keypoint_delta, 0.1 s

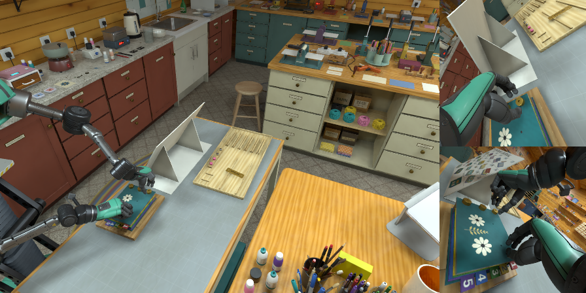R -358 896 712, 36 91 22, 75 -42 50, 3, tips 15 38 124, 23 56 126, 6 56 126, -10 40 66, -21 39 60. L -297 879 845, 0 100 0, -28 1 -96, 29, tips 15 -25 125, 24 -69 126, 7 -69 125, -10 -40 66, -22 -39 60. Base. Camera 977, 1 61 79, 100 -1 0

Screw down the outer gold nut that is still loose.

R500508499488506492509495506t498487503i500499500m500499500r500500500l500500500 L498501499514500503488500498t500500500m500500500r500500499l500500500 B500500500
